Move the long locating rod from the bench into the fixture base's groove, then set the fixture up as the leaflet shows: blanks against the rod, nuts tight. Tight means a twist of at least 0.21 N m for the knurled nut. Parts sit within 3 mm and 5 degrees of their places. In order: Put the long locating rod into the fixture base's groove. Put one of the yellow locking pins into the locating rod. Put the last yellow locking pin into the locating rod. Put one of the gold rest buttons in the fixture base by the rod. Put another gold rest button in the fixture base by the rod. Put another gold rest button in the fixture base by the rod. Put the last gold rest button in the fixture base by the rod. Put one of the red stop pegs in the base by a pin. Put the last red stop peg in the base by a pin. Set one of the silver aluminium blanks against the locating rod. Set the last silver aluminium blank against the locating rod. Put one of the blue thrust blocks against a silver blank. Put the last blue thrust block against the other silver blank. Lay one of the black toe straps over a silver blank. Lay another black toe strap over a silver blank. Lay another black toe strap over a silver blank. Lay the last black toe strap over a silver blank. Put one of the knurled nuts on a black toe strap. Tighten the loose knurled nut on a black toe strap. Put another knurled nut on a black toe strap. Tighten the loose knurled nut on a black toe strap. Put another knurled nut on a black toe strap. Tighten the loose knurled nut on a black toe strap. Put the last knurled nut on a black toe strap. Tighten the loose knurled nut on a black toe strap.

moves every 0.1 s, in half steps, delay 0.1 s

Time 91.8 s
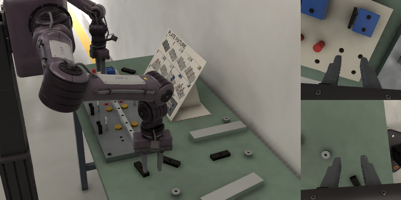C531 R497699485500600500401500484033e448602438 L435714685500600500556500417032e376602690

L458502570
L475514541
L487516518
L495508504
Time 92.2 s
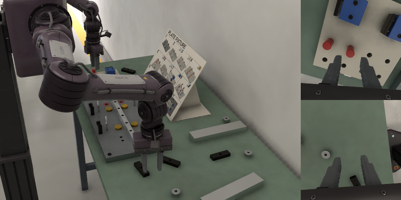C531 R497699485500600500401500484033e448602438 L427716698500600500557500417032e369601689

hold
hold
hold
hold
hold
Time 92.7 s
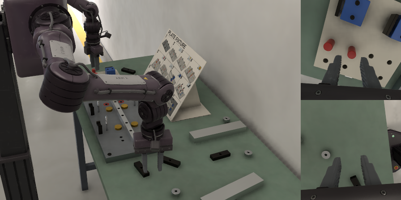C531 R497699485500600500401500484033e448602438 L428716698500600500557500418032e370601689

L499498497
hold
hold
hold
L499510497
